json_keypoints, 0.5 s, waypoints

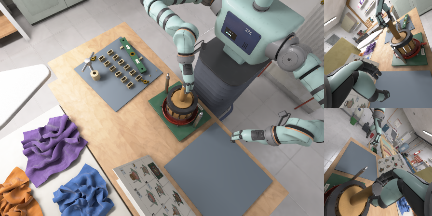R 449 40 259, 2 0 -100, 54 84 1, 26, tips 13 19 104, 20 58 106, 5 57 105. L 434 335 241, 1 -1 -100, -72 69 -1, 40, tips 13 -13 104, 20 -66 105, 5 -66 105. Base. Camera 800 266 952, -28 -28 -92, -77 64 4
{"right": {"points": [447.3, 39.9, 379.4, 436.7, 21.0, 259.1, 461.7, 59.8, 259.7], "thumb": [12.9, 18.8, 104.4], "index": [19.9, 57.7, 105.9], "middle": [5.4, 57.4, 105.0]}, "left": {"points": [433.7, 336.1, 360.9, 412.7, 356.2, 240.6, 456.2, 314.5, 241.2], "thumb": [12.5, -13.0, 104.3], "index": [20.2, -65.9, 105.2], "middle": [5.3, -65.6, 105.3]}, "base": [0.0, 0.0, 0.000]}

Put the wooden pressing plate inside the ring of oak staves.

{"right": {"points": [448.2, 41.5, 298.7, 439.9, 27.2, 178.8, 456.9, 53.4, 178.6], "thumb": [14.8, 40.2, 97.9], "index": [18.2, 44.8, 102.4], "middle": [4.4, 48.6, 101.3]}, "left": {"points": [434.0, 336.1, 360.8, 413.0, 356.2, 240.6, 456.5, 314.5, 241.1], "thumb": [12.6, -12.5, 104.3], "index": [20.2, -66.0, 105.2], "middle": [5.3, -65.7, 105.3]}, "base": [-0.1, -0.2, 0.000]}
